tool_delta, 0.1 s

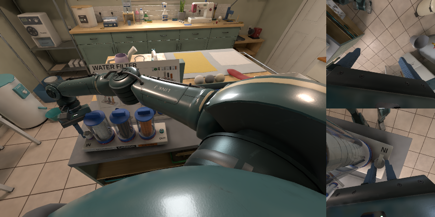R -337 467 302, 19 94 -28, -80 -2 -60, 25. L -509 195 -164, 0 100 0, -71 0 -71, 110. Base. Head -45 46. Camera 1402, 0 72 70, 100 0 0

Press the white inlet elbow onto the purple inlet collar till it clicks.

R499500504500500500476 L500500500 B500500500 E500500
